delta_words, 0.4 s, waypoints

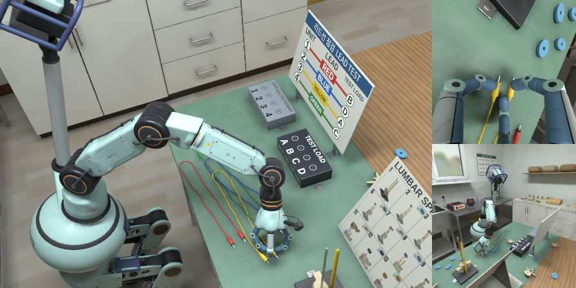R 31 1308 721, -6 85 -52, -91 -26 -32, 26, tips 0 -21 133, 18 11 133, -18 11 133. Base. Camera 1322, -7 74 66, 100 10 0

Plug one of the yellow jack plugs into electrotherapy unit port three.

R right 5 down 6 away 1 ccw 17 close 1t500500500i500500500m500500500 B500500500
